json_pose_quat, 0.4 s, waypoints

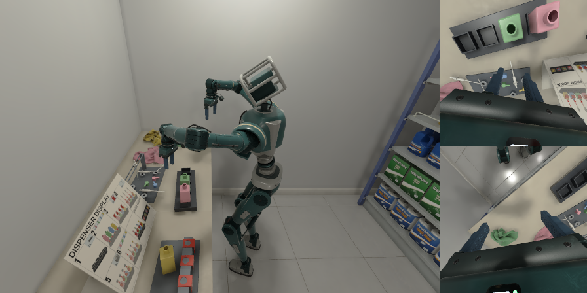R 401 -113 358, 0 0 -100, 0 100 0, 110. L 437 342 220, 2 3 -100, -5 100 3, 42. Base. Camera -160 1105 883, 32 -80 -50, -92 -39 4
{"right": {"position": [0.401, -0.113, 0.358], "rotation": [0.000, -0.002, -1.000, -0.001], "gripper": 0.110}, "left": {"position": [0.437, 0.342, 0.220], "rotation": [0.012, -0.025, 1.000, 0.013], "gripper": 0.042}, "base": [0.000, 0.000, 0.000]}

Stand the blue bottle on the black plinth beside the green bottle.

{"right": {"position": [0.401, -0.113, 0.359], "rotation": [0.000, -0.002, -1.000, 0.000]}, "left": {"position": [0.389, 0.422, 0.216], "rotation": [0.024, -0.332, 0.942, 0.031]}}
